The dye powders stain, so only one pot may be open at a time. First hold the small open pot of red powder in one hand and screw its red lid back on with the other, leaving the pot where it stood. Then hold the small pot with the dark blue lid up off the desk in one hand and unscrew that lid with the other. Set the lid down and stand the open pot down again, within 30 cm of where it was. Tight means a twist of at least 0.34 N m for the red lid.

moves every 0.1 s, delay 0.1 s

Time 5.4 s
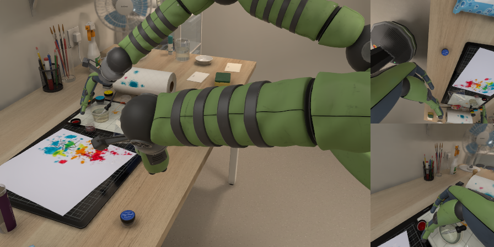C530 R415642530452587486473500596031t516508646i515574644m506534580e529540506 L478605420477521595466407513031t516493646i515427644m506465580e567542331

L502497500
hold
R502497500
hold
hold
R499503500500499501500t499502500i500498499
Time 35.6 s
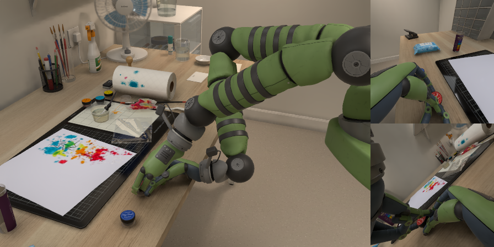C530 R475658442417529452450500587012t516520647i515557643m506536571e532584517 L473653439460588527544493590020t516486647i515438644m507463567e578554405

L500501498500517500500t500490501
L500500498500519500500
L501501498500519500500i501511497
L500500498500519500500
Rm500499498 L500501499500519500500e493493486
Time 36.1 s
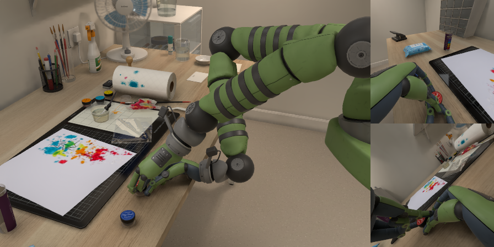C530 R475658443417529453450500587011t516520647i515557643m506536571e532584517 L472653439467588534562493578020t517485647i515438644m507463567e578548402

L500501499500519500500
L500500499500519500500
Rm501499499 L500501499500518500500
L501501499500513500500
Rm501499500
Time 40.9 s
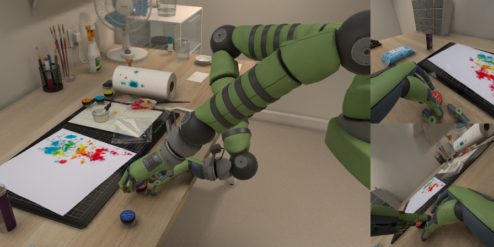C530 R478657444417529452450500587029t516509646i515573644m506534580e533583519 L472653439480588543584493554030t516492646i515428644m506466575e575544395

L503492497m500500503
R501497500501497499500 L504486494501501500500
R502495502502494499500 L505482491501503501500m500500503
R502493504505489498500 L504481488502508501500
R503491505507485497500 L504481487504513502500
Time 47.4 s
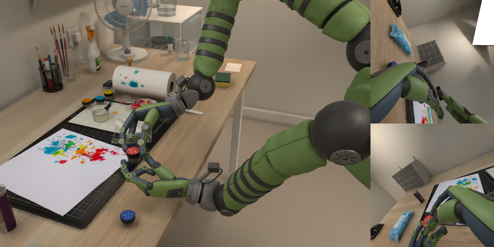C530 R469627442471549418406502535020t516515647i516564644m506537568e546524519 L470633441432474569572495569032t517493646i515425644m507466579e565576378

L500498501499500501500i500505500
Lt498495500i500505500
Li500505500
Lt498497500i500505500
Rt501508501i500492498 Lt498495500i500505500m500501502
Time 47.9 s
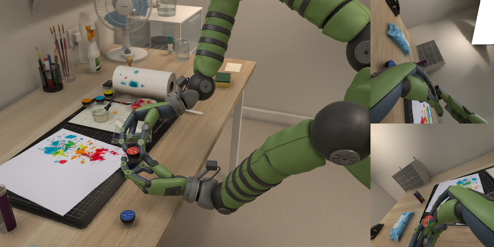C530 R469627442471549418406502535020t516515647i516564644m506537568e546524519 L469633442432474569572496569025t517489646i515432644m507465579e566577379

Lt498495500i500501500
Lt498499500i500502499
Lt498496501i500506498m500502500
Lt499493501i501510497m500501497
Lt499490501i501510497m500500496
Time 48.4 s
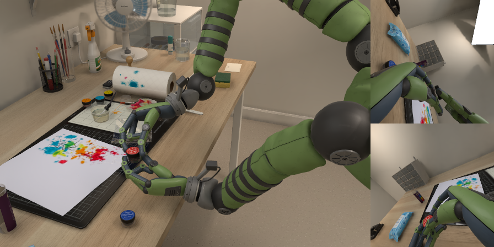C530 R469627442471549418406502535020t517516647i515564644m506537568e546524519 L469633442432474569572496569022t517488647i515435644m506465579e566577379

L501499500i501510497m500500496
Lm500500496
Lm500500496
R502498498499504500500t499509500i501490497 Lt499491500i501512496m501500496
R503498497499512500500t499510500 Lm501500496
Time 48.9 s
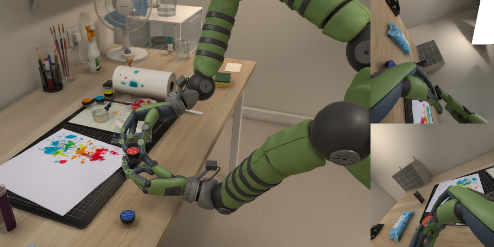C530 R469627442471549418406502535020t517515647i515564644m506537568e546524519 L469633442432474569572496569019t517484647i515436644m506465575e566577379

R505498497500519500500t499511501i501489497 Lm501500496
R506499497500524500500t500512501i501488497 Lm500500496
R506499497501525500500 Lm500500496
R506499497501526500500
R505499496501526500500 Lm500499496
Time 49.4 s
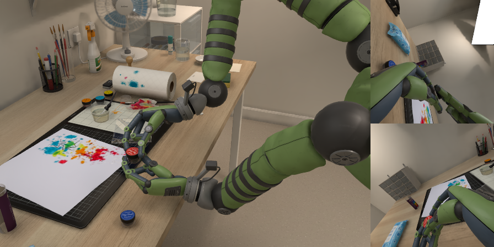C530 R470627442452548427417503556019t516516647i515563644m506537567e542522513 L469633442432474569572496569018t517483647i515436644m507464571e566577379

R505499495500526500500
R505499495500526500500e478517480
R505499495500526500500e477520478
R504499495501526500500
R504499494501525500500
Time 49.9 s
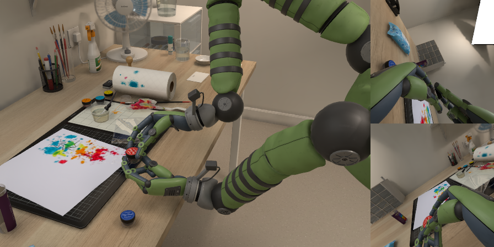C530 R470627442429549449443503582019t516516647i515563644m506537567e534527504 L469633442432474569572496569019t517483647i515435644m506463568e566577379

R503499493500526500500
R503499494500526500500
R502499493500526501500
R502499494501526501500
R502499494501521500500t501506500i501494498e485517473
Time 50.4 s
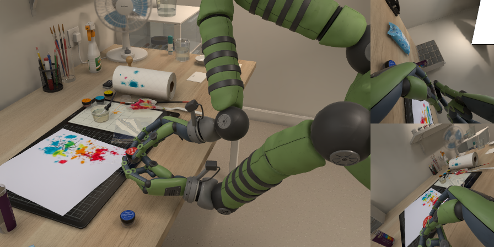C530 R471627441416549478476503597019t516516647i515563644m506537567e524535493 L469633442432474569572496569019t517483647i515435644m506463568e566577379

R501499496500514500500t499500500i500500501e491509481
Rt500499500i500501500
Rt500499500i500502499
Rt500498500i500502499
Rt500498500i500503500
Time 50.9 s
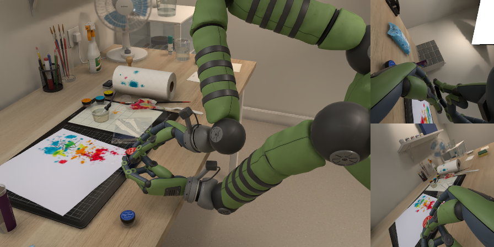C530 R471627440413549494495503600022t516514647i515564645m506537567e521539486 L469633442432474569572496569019t517483647i515435644m506463568e566577379

Rt499491499i500509500m500498504
Rt499491499m500500505
Rt499494499m500498509
Rt499500500m500499504
R501499501501495500500t499503500m500500503
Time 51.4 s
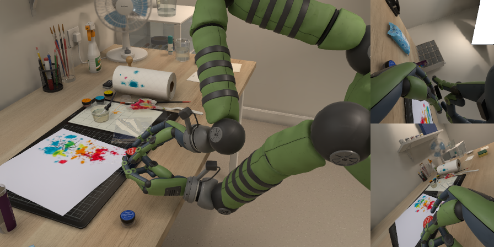C530 R470627441413549495495503600035t516505646i515574644m506535572e520539486 L469633442432474569572496569019t516483647i515436644m506463568e566577379

R500499502501488499500m500500503
R500499504502480499500
R500499504502476499500m500500503
R500499505503475499500m500500503
R499499504503475499500
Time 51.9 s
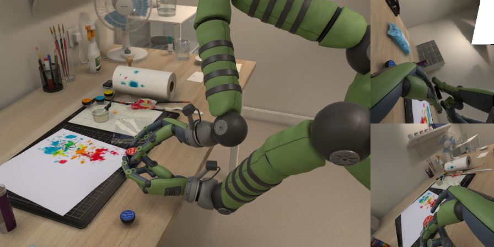C530 R470628441416550480478501597032t515508646i515574644m506535577e524534490 L469633442432474569572496569019t516483647i515436644m506463568e566577379

R499499504503475498500e520480526
R499499504503475499500
R499499504503475499500m500499501
R498499504502475500500
R498499503503474499500
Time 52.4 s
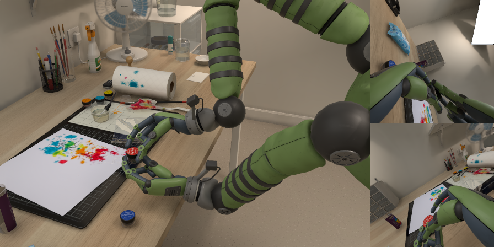C530 R470628441429553454445498583032t515508646i515574644m506535578e532526500 L469633442432474569572496569019t516483647i515436644m506463568e566577379

R498499503503474500500m501499502
R498498503503475500500
R498498503503475501500
R498499502502475500500
R497499502503475501500
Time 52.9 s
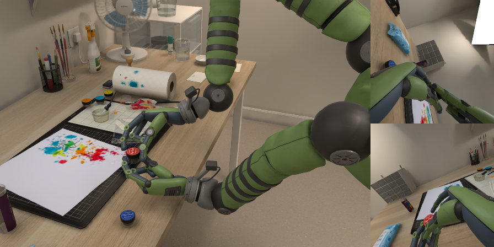C530 R470628441450555434418495558032t516508646i515574644m507535579e540520508 L469633442432474569572496569019t516483647i515436644m506463568e566577379

R498499501502479501500
R499499501502487501500 Li501512497m500501498
hold
hold
Rt499500500
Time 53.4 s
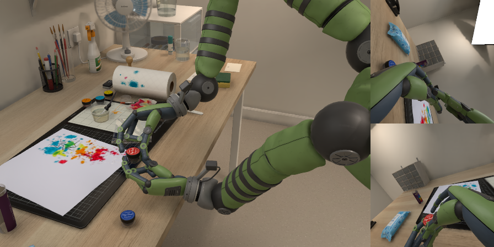C530 R469628441468557425406493535032t516508646i515574644m507535579e544520513 L469633442432474569572496569019t516483647i515436644m506463567e566577379

hold
Rt499503500i500497500m500499502
Rt498505500i500495500
Ri500495500
R502499499500500499500t498505500i500495500
Rt499505500i500495500
Rt499505500i500495500
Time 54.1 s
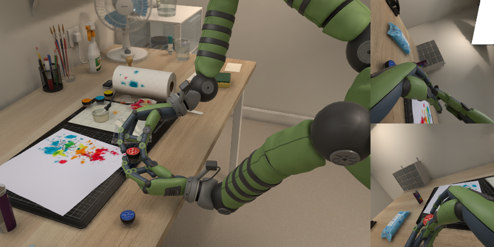C530 R469628441468557425406493535026t516511646i515569644m507535579e544520513 L469633442432474569572496569018t516483647i515436644m506463567e566577379

R501498499500501500500t498505500i500499500
R502498498500508501500t498503500i500496499
R504498497500516501500t499507501i501492498m500498498
R505499497500522500500t499512501i501487496m500500496
R505500497500525500500m500500496
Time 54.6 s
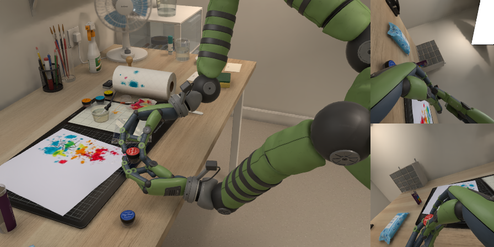C530 R469628441463557427409493541022t516514646i515566644m506535579e543520511 L469633442432474569572496569018t516483647i515436644m506463567e566577379

R505500497500525500500t499513500i501488496m500500496
R505500496500526500500t500513501m500500496
R504499496501525500500
R504499495501526500500t500512501m501500496e479514477
R503499495501525500500
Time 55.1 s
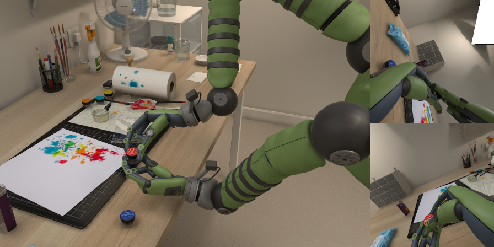C530 R470628441439557444429494571020t516516647i515565644m506536575e536521502 L469633442432474569572496569018t516483647i515436644m506463567e566577379

R503499495500526500500
R503499495500525500500m500500496
R503499495500526500500
R503500495501525500500
R502499494501526500500m500501496
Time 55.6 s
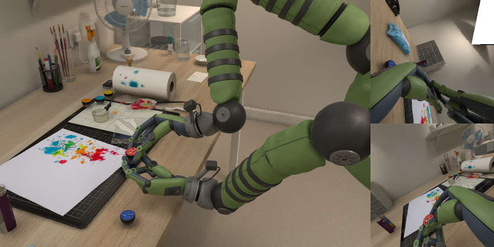C530 R470628440424557470459494591020t516516647i515565644m506537571e527528492 L469633442432474569572496569018t516483647i515436644m506463567e566577379

R501499494500525500500t500510500i501490497
R501499494500524500500t500508501i501492498m500500498
R501500496500517500500t500503500i500497499m500499501e490512479
Rt500500501i500501500m500499502
Rt500499500i500501500
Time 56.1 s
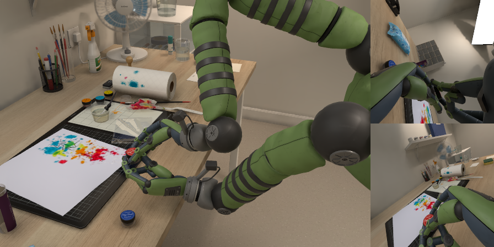C530 R470628440418557497492494600021t516515647i515565644m506537569e521535481 L469633442432474569572496569018t516483647i515436644m506463567e566577379

R501499500500501500500t500498500i500502500
Rt500498500i500502500
Rt500494500i500506500m500499502
Rt499493499m500498505
Rt499495499m500500505
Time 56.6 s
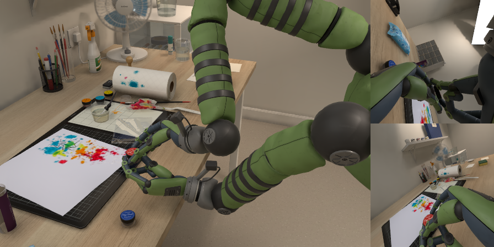C530 R470628440418557500495494600026t516511647i515569644m506536571e520535480 L469633442432474569572496569018t516483647i515436644m506463567e566577379

Rt499499499m500500503
R502499500500499500500m500500503
R501498502500492500500m500500503
R501498503500484500500
R501498505500478500500
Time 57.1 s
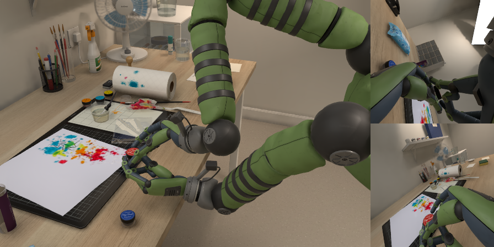C530 R470629440418557498493494600032t515507646i515573644m506536576e521535480 L469633442432474569572496569018t516483647i515436644m506463567e566577379

R501499505500475501500m500499502
R501499505500475501500
R500499505500474500500
R500498504500475500500
R500498504500474500500m501499502
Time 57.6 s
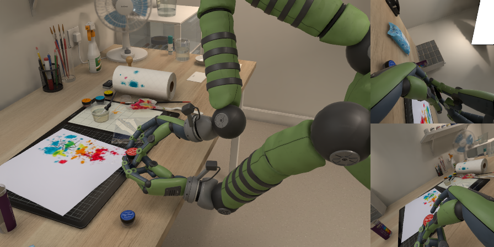C530 R469628440423557471461493592031t515508646i515573644m506535578e527527490 L469633442432474569572496569018t516483647i515436644m506463567e566577379

R500499504500475500500e520488528
R499499504500475500500
R498499504500475500500
R498498504500474501500
R498498504500474501500
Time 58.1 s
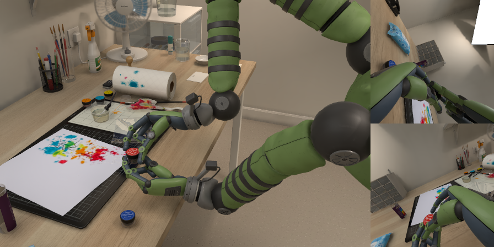C530 R469629440439557446431493572031t516508646i515573644m507535579e535521501 L469633442432474569572496569018t516483647i515436644m506463567e566577379

R498498504500474500500
R497498503500475500500
R498498502500476500500
R499499502500483500500
hold
